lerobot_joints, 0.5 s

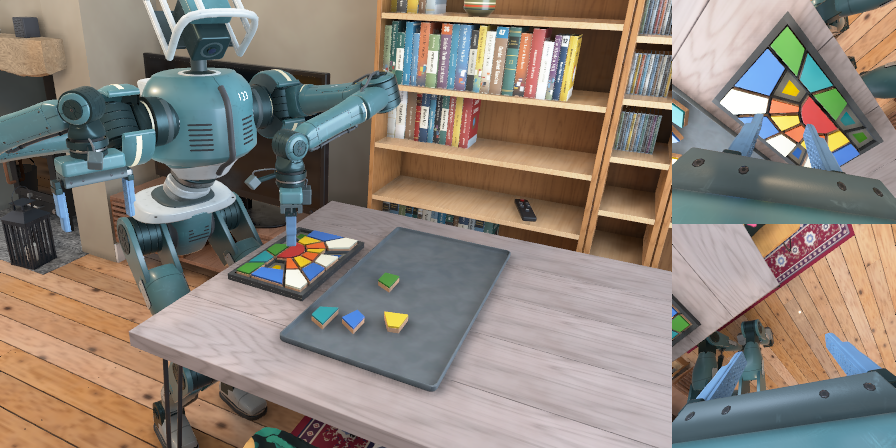R joints 125 96 -99 136 -74 110 -137, 260 -362 207, 0 0 -100, 0 -100 0, 110. L joints 103 19 -106 113 -83 74 -36, 358 20 96, 0 0 -100, -80 60 0, 57. Torso joints 259. Base. Camera 1280 -700 621, -67 63 -39, 67 74 2
{"right_j1.pos": 124.6, "right_j2.pos": 96.0, "right_j3.pos": -99.5, "right_j4.pos": 135.9, "right_j5.pos": -73.9, "right_j6.pos": 109.6, "right_j7.pos": -136.9, "right_grip.pos": 100, "left_j1.pos": 103.4, "left_j2.pos": 18.6, "left_j3.pos": -106.4, "left_j4.pos": 112.6, "left_j5.pos": -82.7, "left_j6.pos": 74.1, "left_j7.pos": -35.5, "left_grip.pos": 52, "t1.pos": 259.4, "forward.pos": 0.0, "left.pos": 0.0, "turn_left.pos": 0.0}

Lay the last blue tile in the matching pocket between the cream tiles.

{"right_j1.pos": 124.6, "right_j2.pos": 95.9, "right_j3.pos": -99.4, "right_j4.pos": 135.9, "right_j5.pos": -73.8, "right_j6.pos": 109.6, "right_j7.pos": -136.9, "right_grip.pos": 100, "left_j1.pos": 104.6, "left_j2.pos": 19.0, "left_j3.pos": -105.1, "left_j4.pos": 112.5, "left_j5.pos": -80.9, "left_j6.pos": 75.5, "left_j7.pos": -36.2, "left_grip.pos": 52, "t1.pos": 259.4, "forward.pos": -0.8, "left.pos": 0.0, "turn_left.pos": 0.2}
